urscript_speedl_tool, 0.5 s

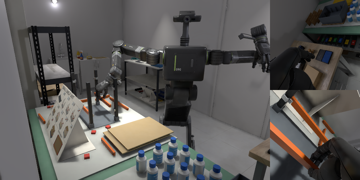R -248 461 1264, -14 96 25, -85 1 -52, 6, tips 14 34 124, 23 54 125, 6 55 125, -9 40 61, -19 36 57. L 697 191 1011, 0 100 0, 10 0 100, 96, tips 15 12 123, 21 -106 124, 4 -106 125, -13 -107 122, -28 -104 102. Base. Camera 598, 0 30 95, 100 0 0

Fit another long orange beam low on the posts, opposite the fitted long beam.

speedl(in_tool([0.001, 0.000, 0.002, 0.00, 0.01, 0.00]), a=5) # right
rq_move(255) # right
set_thumb([0.000, 0.000, 0.000]) # right
set_index([0.000, 0.000, 0.000]) # right
set_middle([0.000, 0.000, 0.000]) # right
set_ring([0.000, 0.000, 0.000]) # right
set_little([0.000, 0.000, 0.000]) # right
speedl(in_tool([0.000, 0.000, 0.000, 0.00, 0.00, 0.00]), a=5) # left
rq_move(0) # left
set_thumb([0.000, 0.000, 0.000]) # left
set_index([0.000, 0.000, 0.000]) # left
set_middle([0.000, 0.000, 0.000]) # left
set_ring([0.000, 0.000, 0.000]) # left
set_little([0.000, 0.000, 0.000]) # left
set_base([0.000, 0.000, 0.000])
